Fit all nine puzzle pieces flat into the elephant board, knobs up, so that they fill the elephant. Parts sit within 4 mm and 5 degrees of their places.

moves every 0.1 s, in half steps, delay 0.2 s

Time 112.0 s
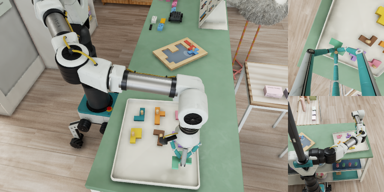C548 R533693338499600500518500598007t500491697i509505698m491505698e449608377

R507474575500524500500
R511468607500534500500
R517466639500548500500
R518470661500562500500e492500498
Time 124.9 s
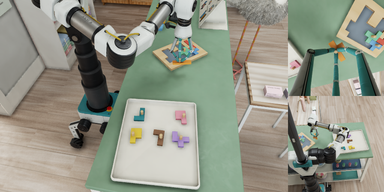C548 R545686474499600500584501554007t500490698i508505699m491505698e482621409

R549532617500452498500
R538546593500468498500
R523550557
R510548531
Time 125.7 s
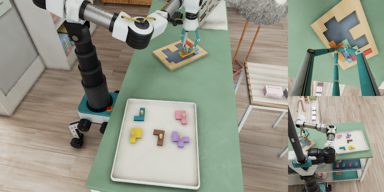C548 R557696502499600500551500586007t500490698i508505699m491505698e494623435

hold
hold
hold
hold
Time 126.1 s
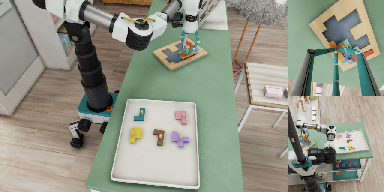C548 R558698502500600500551500586007t500490698i508505699m491505698e494623435

R498502502
R498506502
R498510502
R498512502
R498514502
R498516502
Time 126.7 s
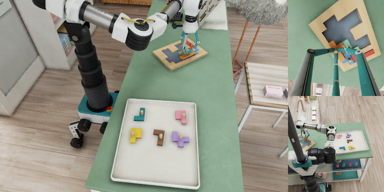C548 R557699501500600500551500586007t500490698i508505699m491505698e494624435

R502516504
R504512504
R504508504
hold
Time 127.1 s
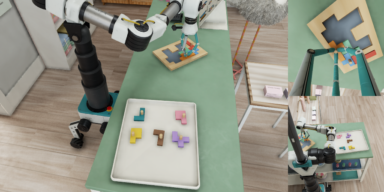C548 R557702502500600500551500586007t500490698i508505699m491505698e493625436

R498502502
hold
hold
Rt500507498i492494497m508495497
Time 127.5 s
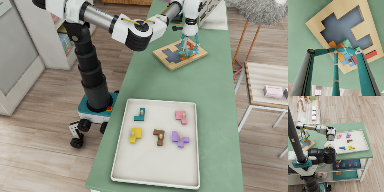C548 R558703502500600500551500586007t500490698i508505699m491505698e493626437

R498500502t500500501i500500501m501500500
Rt500499500i501500500m499500500
Rt500498500i501501500m499501500
Rt500498499i502501499m498501500
Rt500498500m498501500
R498494502t500491500i508504500m492504500
R498490502t500489501i510506501m490505501
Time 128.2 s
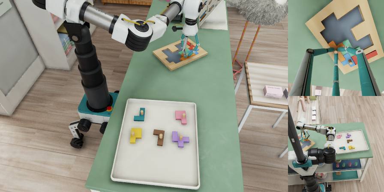C548 R558703502500600500551500586013t500487699i511507699m489507699e493626437

R500472502i509505501
R498454498t500496500
R495430476500502500500t500498500i502501500m498501500
R489416443500504500500e496458442
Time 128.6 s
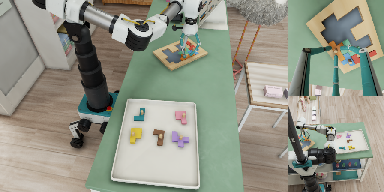C548 R558702502500600500551500586035t500476699i520512699m479512700e493625436

R482422399500510502500
R477440358500516502500
R472464332500520502500
R471480320500524500500
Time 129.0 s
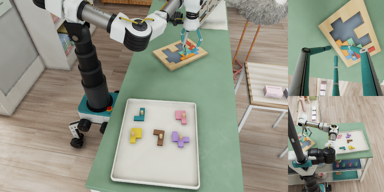C548 R557690492500600500553500585038t500475699i522513699m478512699e493620429

R469490318500524500500
R469496316500526502500e417488385
R469496316500526502500e416484395
R471498316498526502500e414480403
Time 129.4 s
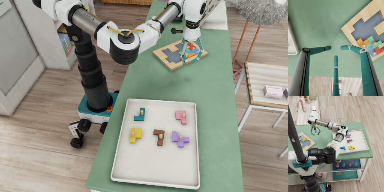C548 R553687465500600500563499577038t500475699i522513699m478512699e483619409

R469498316498526500500
R469502316498526500500
R469506316498526500500
R471516318500526500500
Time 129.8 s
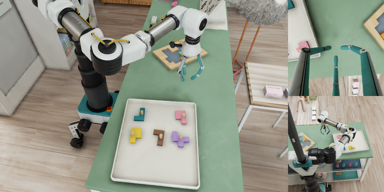C548 R548687436500600500573500568038t500475699i522513699m478512699e470616393

R472530332500522500500
R475542350500518500500e444498464
R481548391498512500500
R486550429
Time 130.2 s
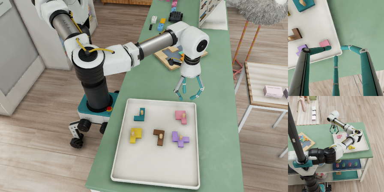C548 R544690408500600501582500558038t500475699i522513699m478512699e457615383

R492538465498504500500
hold
hold
hold
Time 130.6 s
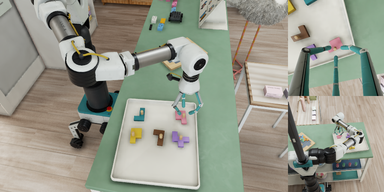C548 R542698397500600501584500554038t500475699i522513699m478512699e452616380

hold
hold
R498510500t500505500i495497500m505497500
R498522496t500511500i491494500m510495500
R498530496t500512500i490494500m510494500
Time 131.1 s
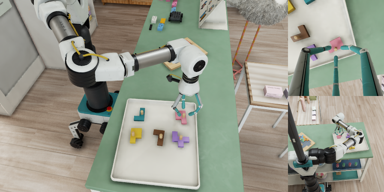C548 R542699396500600500584500554038t500475699i522513699m478512699e452616380

R500530498t500502499i497498499m503498499
R500520502t500509497i488493496m512493496
Rt500503500i497499500m503499500
Rt500508499i491495498m509495498
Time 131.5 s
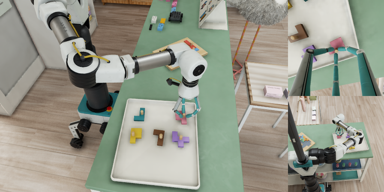C548 R542703395499600500584500554017t500485699i513507699m487507699e452618381

Rt500513495i483491493m516491493
Rt500520491i475485487m525486487
R498498502t500518492i477486488m523487488
R498490502
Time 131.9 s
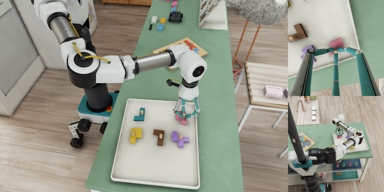C548 R542704395500600500584500554008t500489698i509505698m491505698e452618381

R498480502
R498462502i477485488
R498446502
R500438502
R500440504
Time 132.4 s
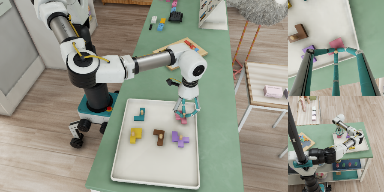C548 R542702395500600500584500554007t500490697i508505698m492505698e452618381

R498456502
R498474502
hold
hold
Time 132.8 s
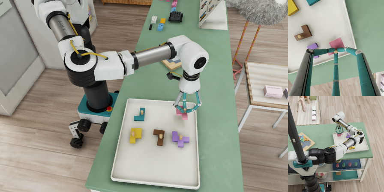C548 R542694395500600500584500554007t500490697i508505698m492505698e452615380

hold
hold
R499490514500492500500
R498484528500484500500
R499474552500466500500
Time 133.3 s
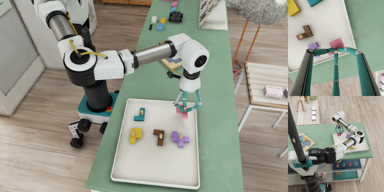C548 R542693395500600500584500554007t500490697i508505698m492505698e452614380

R499470574500450500500e518490507
R500468600500434500500e525490512
R500470622500420500500e533492518
R501474638500412500500e541496525
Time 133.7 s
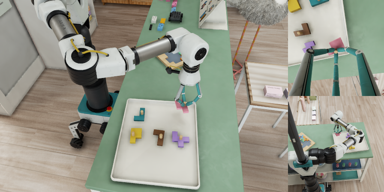C548 R542690403500600500573500568007t500490697i508505698m492505698e453614380

R499482646500408500500
R501490650500408500500
R501494652500408500500
R501496652500408500500
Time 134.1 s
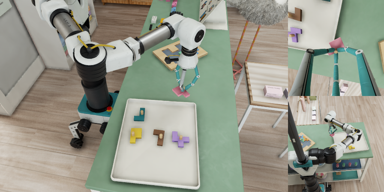C548 R543686423500600500535500594007t500490697i508505698m492505698e459613384

R501496652500406500500
R501496652500406500500
R499498650500406500500e566502564
R499498650500408500500e566498568
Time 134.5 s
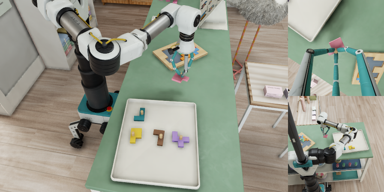C548 R543686446500600500487500599007t500490697i508505698m492505698e468614391

R501498650502408500500t500517494i477484488m523487489
R501500652502408500500
R501504650502410498500
R501512648500420498500
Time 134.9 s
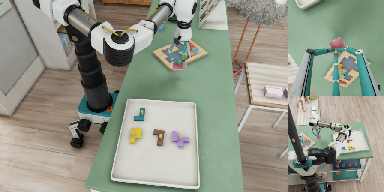C548 R544686469500600500441500581007t500489698i508505698m492505698e479614402

R499520642500434498500
R498534622500452498500
R498546596500470500500
R498550560
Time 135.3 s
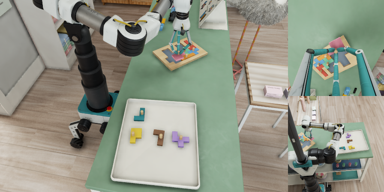C548 R544688491500600500413500550007t500489698i509505698m492505698e488615416

R498546530
R499536512
R498524504m521486489
R498514502
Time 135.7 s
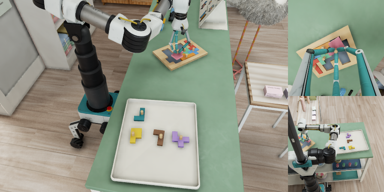C548 R544696501500600500409500541007t500489698i509504698m493505698e492619425

Ri476486488m521485489
hold
R498500502
hold
